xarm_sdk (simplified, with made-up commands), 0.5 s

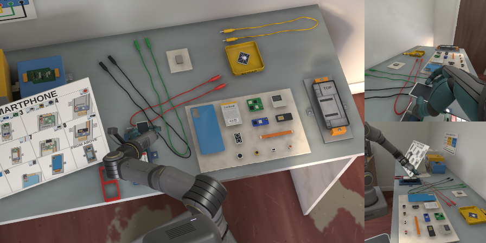R 428 1 84, 69 -20 -69, -27 -96 1, 20, tips 14 16 91, 14 60 92, 5 38 54. Camera -240 351 1753, 34 -25 -90, -49 -87 6
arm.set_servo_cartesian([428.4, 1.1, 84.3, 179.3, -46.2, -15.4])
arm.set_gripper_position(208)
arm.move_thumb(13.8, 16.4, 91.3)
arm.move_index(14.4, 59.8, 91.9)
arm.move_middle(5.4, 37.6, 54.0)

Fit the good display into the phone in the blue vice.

arm.set_servo_cartesian([405.4, 30.8, 56.0, 179.4, -44.9, -15.4])
arm.set_gripper_position(45)
arm.move_thumb(12.8, 18.9, 89.8)
arm.move_index(14.4, 55.8, 90.9)
arm.move_middle(5.4, 37.6, 55.0)
